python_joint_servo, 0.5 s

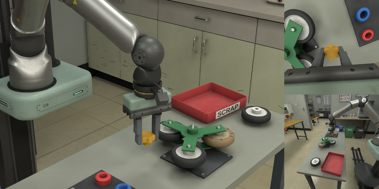R joints 27 43 33 85 -25 60 -148, 625 -63 91, 0 0 -100, -36 -93 0, 36. Torso joints 452. Camera 1283 -805 662, -61 67 -42, 74 67 0
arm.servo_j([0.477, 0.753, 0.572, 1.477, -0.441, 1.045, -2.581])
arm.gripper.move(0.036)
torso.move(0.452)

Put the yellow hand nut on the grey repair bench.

arm.servo_j([0.452, 0.847, 0.510, 1.521, -0.483, 0.904, -2.490])
arm.gripper.move(0.000)
